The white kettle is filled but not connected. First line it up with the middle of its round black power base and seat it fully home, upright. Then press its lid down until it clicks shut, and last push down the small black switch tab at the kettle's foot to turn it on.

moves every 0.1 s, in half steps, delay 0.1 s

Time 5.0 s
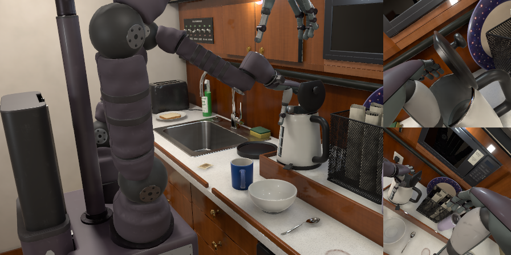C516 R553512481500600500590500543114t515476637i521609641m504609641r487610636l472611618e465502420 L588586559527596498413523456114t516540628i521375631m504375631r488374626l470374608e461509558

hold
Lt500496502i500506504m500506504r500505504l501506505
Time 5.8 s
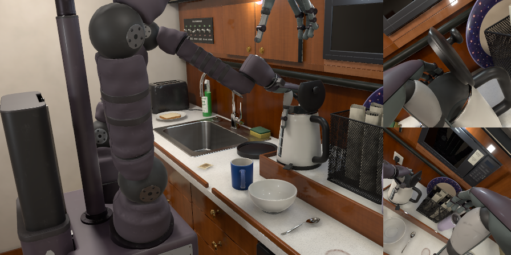C516 R553512481500600500590500543114t515476637i521609641m504609641r487610636l472611618e465502420 L588587559527596498413523456114t515534632i521390639m504390640r488393635l472393620e461509558

Lt500475510i500510502m500502499
Lt501478508i499515502m500507500
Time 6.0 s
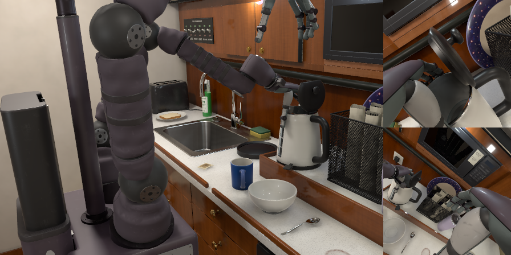C516 R553512481500600500590500543114t515476637i521609641m504609641r487610636l472611618e465502420 L588587559527596498413523456114t515532633i521389639m504389639r488392636l472391619e461509558

Lt501484505i499518503m500511501r500502500l500501501
Lt500482504i499524503m500516502r500506500l501505502
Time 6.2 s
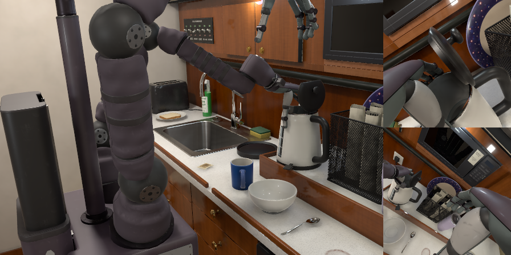C516 R553512481500600500590500543114t515476637i521609641m504609641r487610636l472611618e465502420 L588587559527596498413523456114t515523637i521389639m504389639r488392636l472390619e461509558

Li500525504m500517502
L497500497t497483504
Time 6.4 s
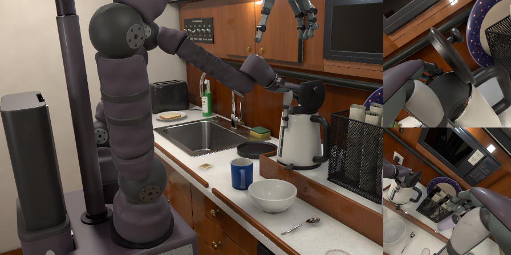C516 R553512481500600500590500543114t515476637i521609641m504609641r487610636l472611618e465502420 L588587559526596497413523456114t517522638i521389639m504389639r487393636l472393620e461509559

Lt496483504i500525504
hold
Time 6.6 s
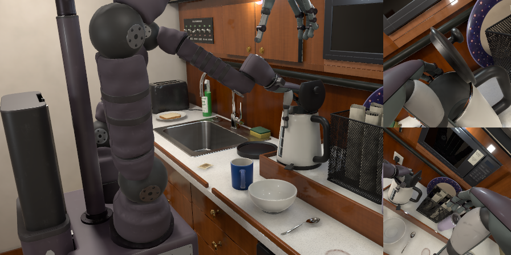C516 R553512481500600500590500543114t515476637i521609641m504609641r487610636l472611618e465502420 L588587560527596497413523456114t517523638i521390640m504390640r487394636l473398622e461509559

L497496497t495483504i500525503r501505501l499496498
L497488497
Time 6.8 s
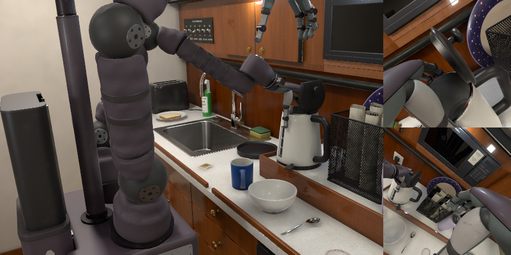C516 R553512481500600500590500543114t515476637i521609641m504609641r487610636l472611618e465502420 L588587560527596498414523455114t517523638i521389640m503390640r487394636l473398623e461509559

L498480495
L498472495t494483503m501516501r501504501l500496498
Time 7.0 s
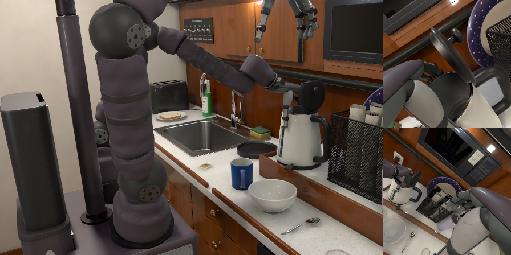C516 R553512481500600500590500543114t515476637i521609641m504609641r487610636l472611618e465502420 L588587559527596498413523455114t517523638i521390640m504390640r487394636l472398622e461509558

L497470497
hold
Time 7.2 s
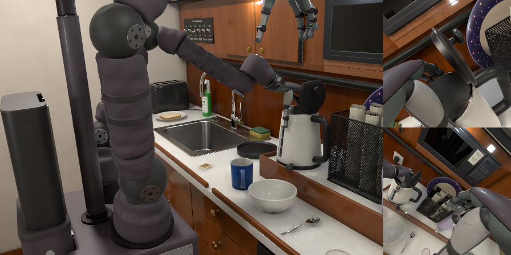C516 R553512481500600500590500543114t515476637i521609641m504609641r487610636l472611618e465502420 L588586559526596498413523456114t516523638i521390640m504390640r487394636l472398622e461509558

Lt496485503i499522503l500497499
L496474498
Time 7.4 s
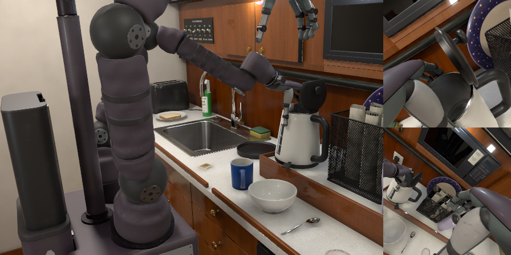C516 R553512481500600500590500543114t515476637i521609641m504609641r487610636l472611618e465502420 L588585559526597498413523456114t513522638i521390640m504390640r488393636l472397622e460509558

hold
L496480500499500497500t498486503i499525503r500504500
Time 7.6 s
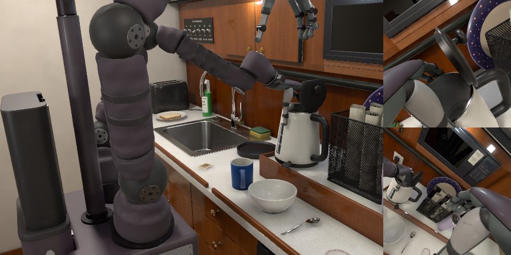C516 R553512481500600500590500543114t515476637i521609641m504609641r487610636l472611618e465502420 L588584559526597498413522456114t514522638i521389640m504389640r488393636l472395621e460509558

hold
hold
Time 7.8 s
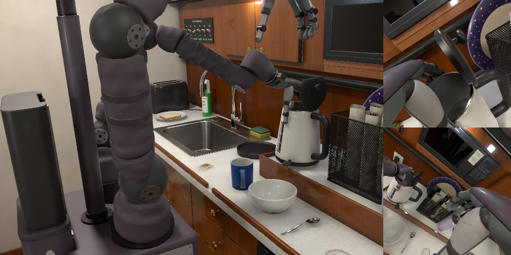C516 R553512481500600500590500543114t515476637i521609641m504609641r487610636l472611618e465502420 L588583559526596498413523456114t514522638i521389640m504389640r488393636l472395621e460508558

Lt498487503i499523503r501505501l500501500
L496486498
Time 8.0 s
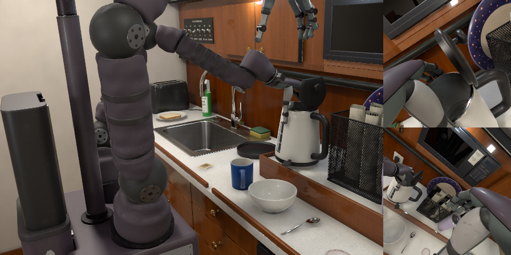C516 R553512481500600500590500543114t515476637i521609641m504609641r487610636l472611618e465502420 L588583559527596498413523456114t514523638i521389640m504389640r487393636l472394621e459508558

L496476500
L495462502t498488503i499525503l500501500
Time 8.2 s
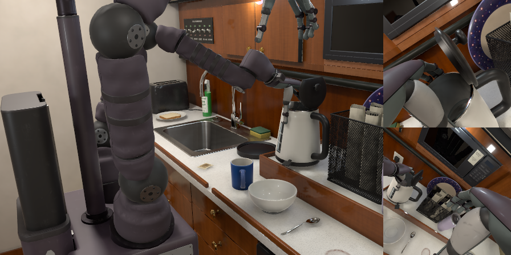C516 R553512481500600500590500543114t515476637i521609641m504609641r487610636l472611618e465502420 L588583559527596498413523456114t514523638i521389640m504390640r488393636l472396621e459508558

L491452516
L484450537
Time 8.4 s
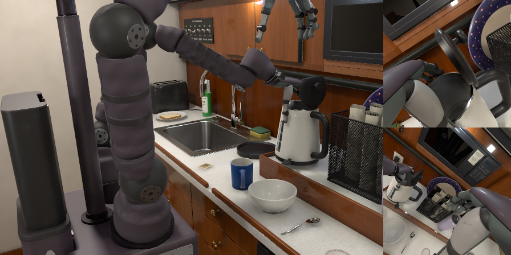C516 R553512481500600500590500543114t515476637i521609641m504609641r487610636l472611618e465502420 L588580559527596498413523456114t514523638i521390640m504390640r488394636l472396621e458508559

L474458565
L466466588499500497500
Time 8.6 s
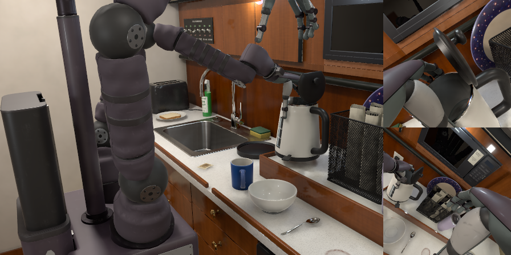C516 R553512481500600500590500543114t515476637i521609641m504609641r487610636l472611618e465502420 L587577562527596498413523456114t515524638i521390640m504390640r488394637l473397621e456507560

L460476607
L457484619
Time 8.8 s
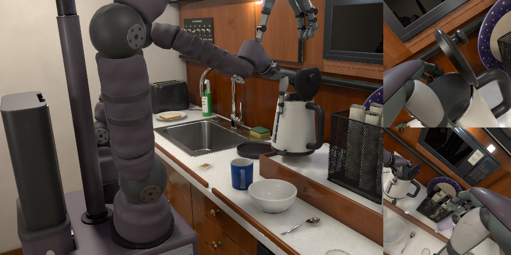C516 R553512481500600500590500543114t515476637i521609641m504609641r487610636l472611618e465502420 L585576568527596498413523456114t515524637i521390640m504390640r488394637l473397621e455507561

L456490623496500498500
L455492624
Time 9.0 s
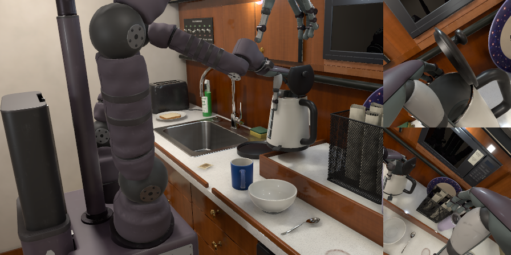C516 R553512481500600500590500543114t515476637i521609641m504609641r487610636l472611618e465502420 L581575580527596497413523456114t515524637i521390640m504390640r488394637l473397621e450507566

L455494624
L455492624t500487503i499523503r500504501
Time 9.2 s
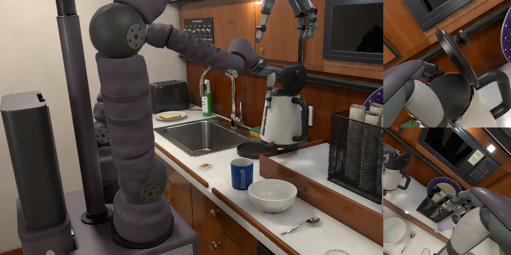C516 R553512481500600500590500543114t515476637i521609641m504609641r487610636l472611618e465502420 L578575588527596496413523456114t514524637i521391640m504390640r488394637l473397621e449507567

L455492624497498497500
L455492624i499525503
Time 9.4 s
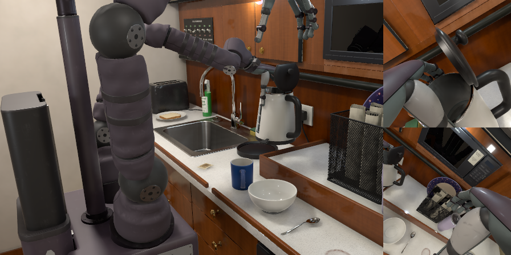C516 R553512481500600500590500543114t515476637i521609641m504609641r487610636l472611618e465502420 L574576601528596496413523456114t515523638i521390640m504391640r487394637l473397621e446508572

L455490624
L457492619498500499500
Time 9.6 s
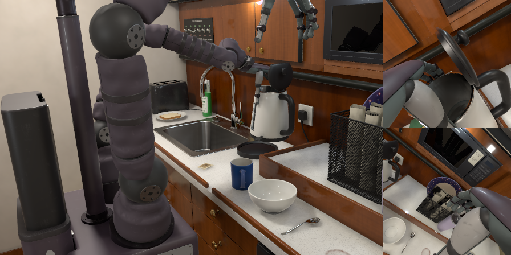C516 R553512481500600500590500543114t515476637i521609641m504609641r487610636l472611618e465502420 L571576612528596495414523455114t514523638i521391640m504391640r487394637l473397621e445510576

L460502609498500499500
L466514594
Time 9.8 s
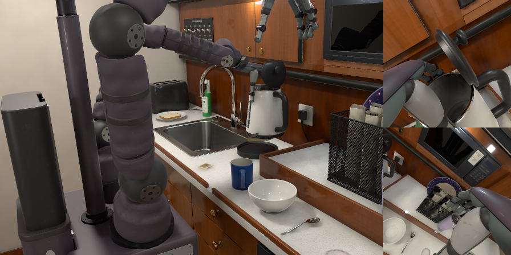C516 R553512481500600500590500543114t515476637i521609641m504609641r487610636l472611618e465502420 L567576622528596495414523455114t515523638i521391641m504391640r487394637l473397621e444512580

L472534571
L482550547499500497500t500487503i499523502
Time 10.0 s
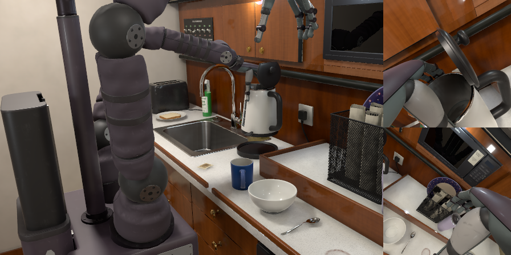C516 R553512481500600500590500543114t515476637i521609641m504609641r487610636l472611618e465502420 L564579630528596494414523455114t514524637i521391641m504391640r487394637l473397621e443514583

L487558525
L492556514
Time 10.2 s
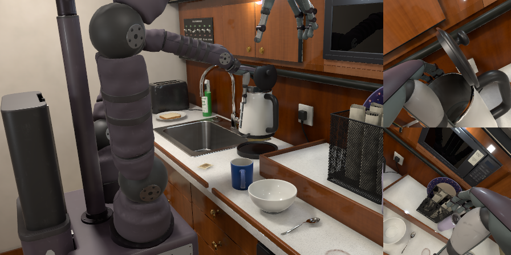C516 R553512481500600500590500543114t515476637i521609641m504609641r487610636l472611618e465502420 L563584634529596494414523455114t514523637i521391640m504391640r487394637l473397621e444516585

L493542506t500487503i499524502
L495528502
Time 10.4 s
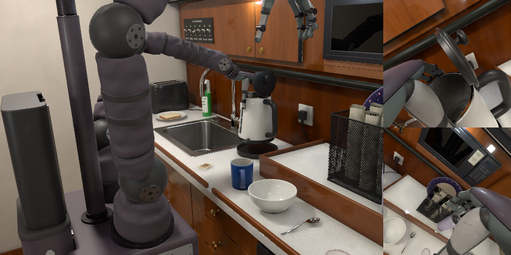C516 R553512481500600500590500543114t515476637i521609641m504609641r487610636l472611618e465502420 L563588635529596494414523455114t515524637i521391640m504391640r487394637l473397621e445516586

L496512498
hold
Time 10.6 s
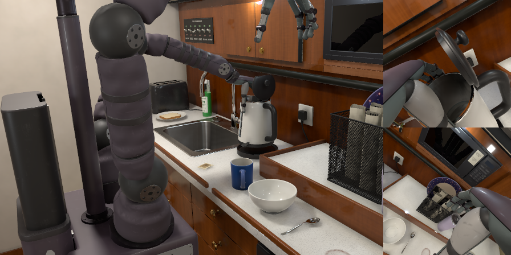C516 R553512481500600500590500543114t515476637i521609641m504609641r487610636l472611618e465502420 L562592636529596494414523455114t515524638i521391640m504391640r487394637l473397621e445517587

hold
hold
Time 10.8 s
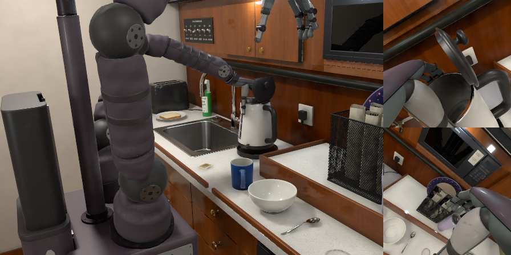C516 R553512481500600500590500543114t515476637i521609641m504609641r487610636l472611618e465502420 L562594636529596494414523455114t515524638i521391640m504391640r487394637l473397621e446517587

hold
hold
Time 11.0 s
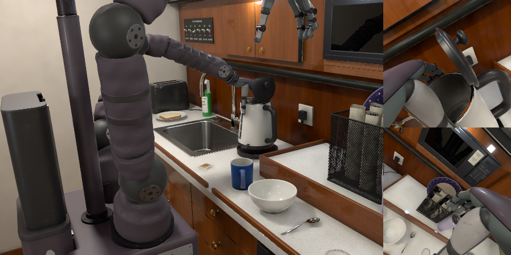C516 R553512481500600500590500543114t515476637i521609641m504609641r487610636l472611618e465502420 L562594636529596494414523455114t515524638i521391640m504391640r487394637l473397621e446517587

hold
L498486495
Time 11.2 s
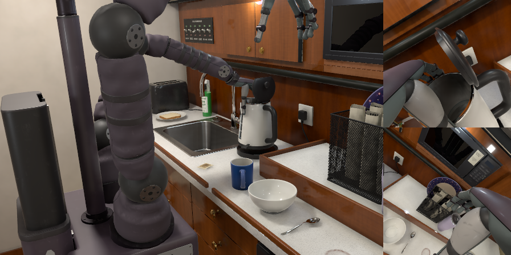C516 R553512481500600500590500543114t515476637i521609641m504609641r487610636l472611618e465502420 L562593635529596494414523455114t515524638i521391640m504391640r487394637l473397621e446517587

hold
hold
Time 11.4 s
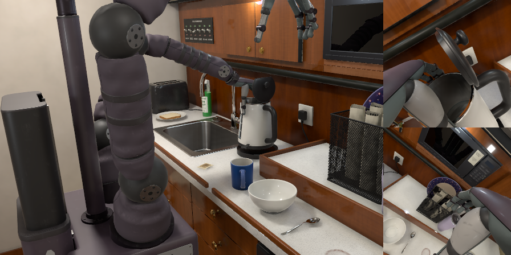C516 R553512481500600500590500543114t515476637i521609641m504609641r487610636l472611618e465502420 L562593636529596494414523455114t515524638i521391640m504391640r487394637l473397621e446517587

hold
hold
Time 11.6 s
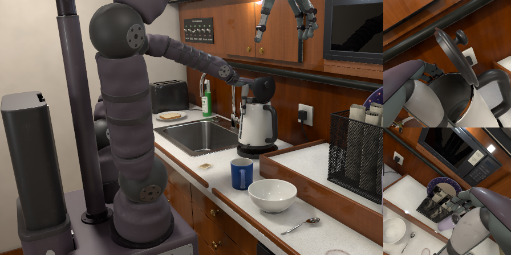C516 R553512481500600500590500543114t515476637i521609641m504609641r487610636l472611618e465502420 L563593635529596494414523455114t515524638i521391640m504391640r487395637l473397621e446517586

L499502502498500499500
L500514504
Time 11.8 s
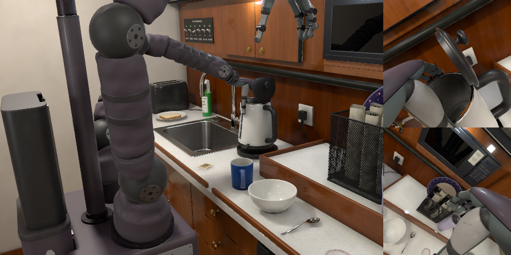C516 R553512481500600500590500543114t515476637i521609641m504609641r487610636l472611618e465502420 L563593635529596494414523455114t515524638i521391640m504391640r487394637l473397621e446517586

L500524504
L499524502
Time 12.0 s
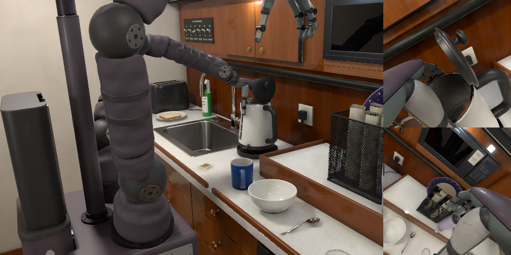C516 R553512481500600500590500543114t515476637i521609641m504609641r487610636l472611618e465502420 L563595636529596494414523454114t515524638i521391640m504391640r487395637l473397621e446518587

L498520499
L497514497
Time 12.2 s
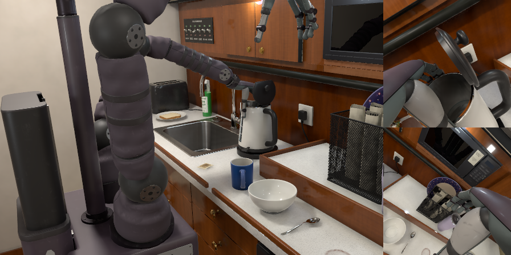C516 R553512481500600500590500543114t515476637i521609641m504609641r487610636l472611618e465502420 L563598636528596494414523454114t515524637i521391640m504391640r487394637l473397621e448518588

L497506497
hold
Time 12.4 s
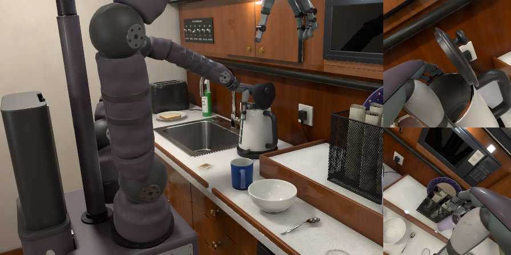C516 R553512481500600500590500543114t515476637i521609641m504609641r487610636l472611618e465502420 L563600636529596494414523455114t515524638i521391640m504391640r487395637l473397621e448519588

hold
hold
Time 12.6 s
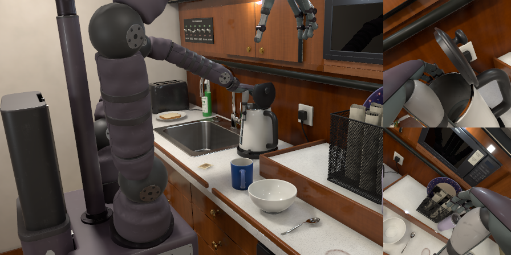C516 R553512481500600500590500543114t515476637i521609641m504609641r487610636l472611618e465502420 L563600636529595494414524455114t516524638i521391640m504391640r487395637l473397621e448519588

L496504498
L497508497t498486503i498525503m501514501r501503501
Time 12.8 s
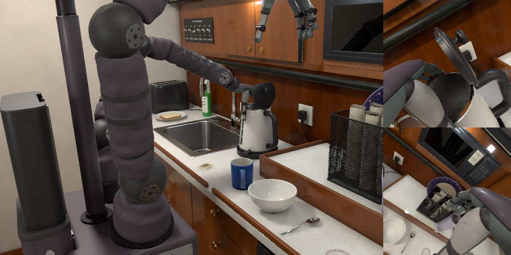C516 R553512481500600500590500543114t515476637i521609641m504609641r487610636l472611618e465502420 L563600636529595494414523455114t516524638i521391640m504391640r487394637l473397621e448519588

hold
hold
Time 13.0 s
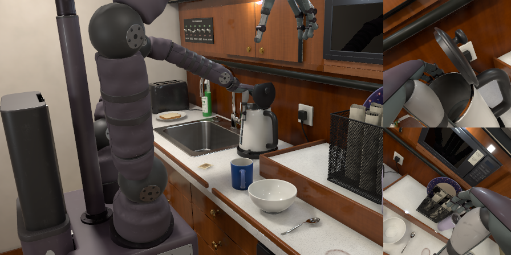C516 R553512481500600500590500543114t515476637i521609641m504609641r487610636l472611618e465502420 L563600636529595494414524455114t516523638i521390640m504391640r487394637l473397621e449519588

hold
Lt497486503r501502500
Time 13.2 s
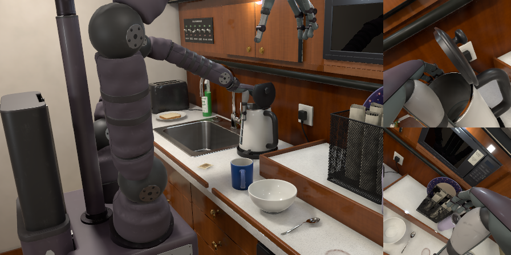C516 R553512481500600500590500543114t515476637i521609641m504609641r487610636l472611618e465502420 L563600636529595494414523455114t516523638i521390640m504391640r487394637l473397621e449519588

hold
hold
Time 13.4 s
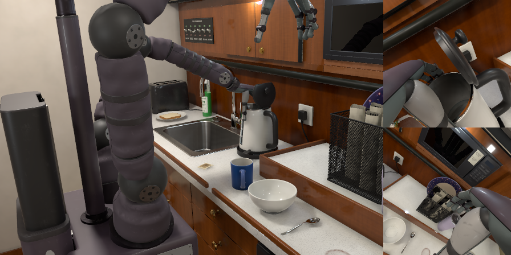C516 R553512481500600500590500543114t515476637i521609641m504609641r487610636l472611618e465502420 L563600636529595494414523455114t516523638i521390640m504390640r488394637l473397621e449519588

L496514498t498493502i499513502m500507501r500501500
L496510498t500501500i500501500m500501500
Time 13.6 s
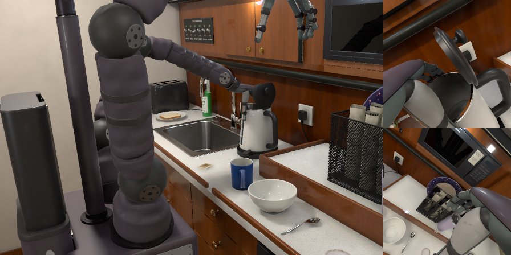C516 R553512481500600500590500543114t515476637i521609641m504609641r487610636l472611618e465502420 L563600636529595494414523455114t516523638i521390640m504390641r488394637l473397621e449519588

L494508498t500502499i500498499m500498499r500498500l500501501
L494504498t500503499i500497498m500497498r500496499l500499500
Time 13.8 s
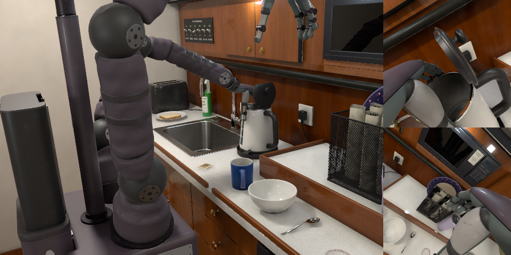C516 R553512481500600500590500543114t515476637i521609641m504609641r487610636l472611618e465502420 L563600636529595494414523455114t516524637i521389640m504389640r487393637l473397621e449519588

L494500498t500505497i500491494m500491494r500492495l499486493
L494496498t499515490i499486488m500485488r500479486l498478486
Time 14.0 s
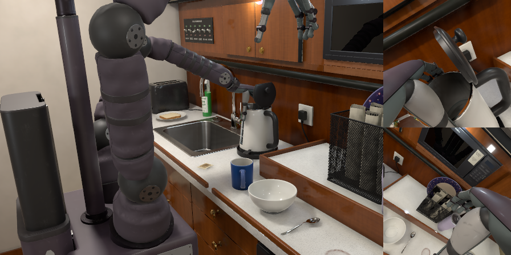C516 R553512481500600500590500543114t515476637i521609641m504609641r487610636l472611618e465502420 L563601636529596494414523454114t516529636i521385638m504386639r487390636l472396621e449519588

L494492498t499517487i500484486m500488489r500484489
L494488498t502509493i500493495m500494496r500492495l499491493
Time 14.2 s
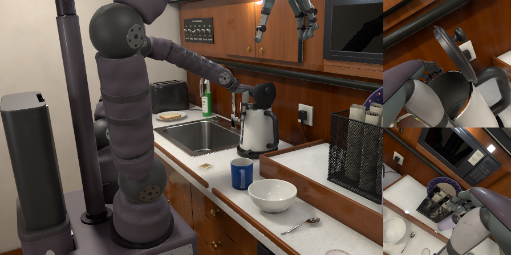C516 R553512481500600500590500543114t515476637i521609641m504609641r487610636l472611618e465502420 L563600636529595493414523454114t516539630i521376630m504376631r487377628l471381613e448519588

L496476498t502501499i500502503m500501502l499496497
L496460500t501497503r500501501l499496497e482498505
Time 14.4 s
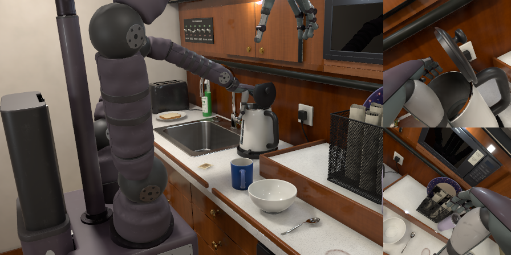C516 R553512481500600500590500543114t515476637i521609641m504609641r487610636l472611618e465502420 L562600636529595493414523454114t516545624i521370625m504373628r487373625l471378611e448519588

L492440499502500501500t498497502
L485426496t498498501l500498498
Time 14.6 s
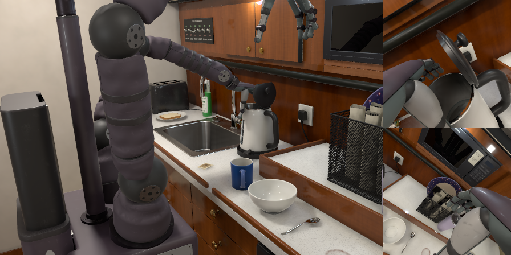C516 R553512481500600500590500543114t515476637i521609641m504609641r487610636l472611618e465502420 L562597636529595493414523454114t518543626i521374630m504374631r487374626l470376609e447518588

L472414479503500503500
L459410465505500504500t499499500
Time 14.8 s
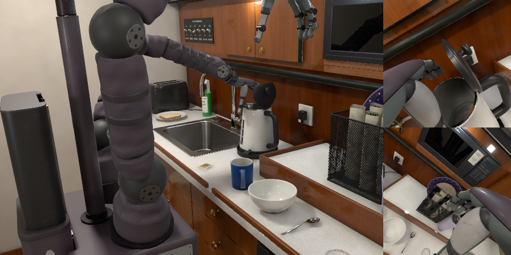C516 R553512481500600500590500543114t515476637i521609641m504609641r487610636l472611618e465502420 L561590636529596494414523454114t516541627i521375631m504375631r487374626l470375609e443516587

L445406450508500508500
L439406445508498508500
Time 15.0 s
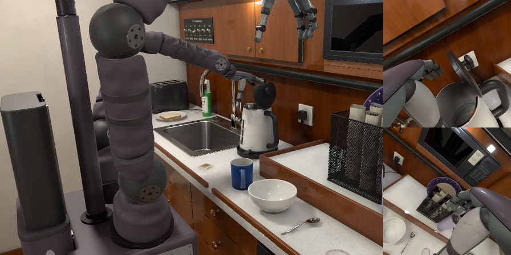C516 R553512481500600500590500543114t515476637i521609641m504609641r487610636l472611618e465502420 L558583633527596495414522455114t515540627i521375631m504375631r487374626l470377610e438512582

L435404444509498508500
L440408442508498508500
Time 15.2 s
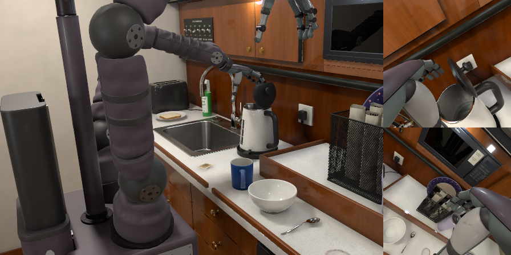C516 R553512481500600500590500543114t515476637i521609641m504609641r487610636l472611618e465502420 L552575628525597498413522455114t515540627i521375631m504375631r487374626l470377610e432508577

L457422433510498511500
L477440427512498514500
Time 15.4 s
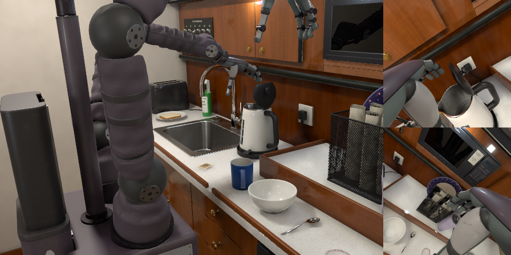C516 R553512481500600500590500543114t515476637i521609641m504609641r487610636l472611618e465502420 L548569625524597500413521455114t515540627i521375631m504375631r487374626l470377610e429506574

L499462432512498514500
L510480446510498511500
